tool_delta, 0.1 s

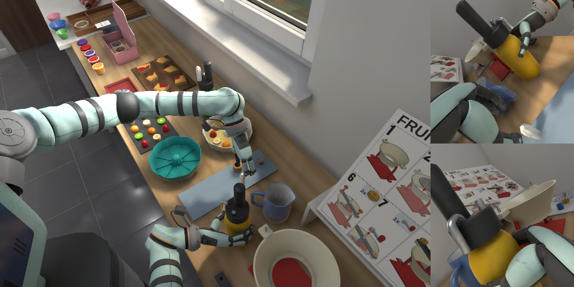R 11 698 325, 65 25 72, 74 0 -67, 60, tips 13 4 104, 17 76 105, 3 77 105. L 32 688 491, 1 100 0, -44 1 90, 39, tips 13 -14 104, 18 -65 105, 3 -65 105. Base. Camera 1594, -6 76 65, 100 7 0

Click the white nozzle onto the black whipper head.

R500500500500500500485t503541490i499471497m500485498 L501499505499501499501t501500500i500500500m500499500 B500500500
